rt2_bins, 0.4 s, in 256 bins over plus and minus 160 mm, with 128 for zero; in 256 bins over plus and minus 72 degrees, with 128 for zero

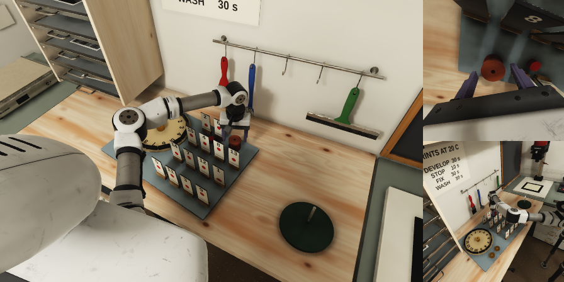R 821 -83 65, 1 1 -100, -20 98 0, 72. Base. Camera 119 -261 844, 63 25 -74, 31 -95 -5

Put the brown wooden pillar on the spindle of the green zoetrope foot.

0 128 128 122 128 128 128 88 128 128 128
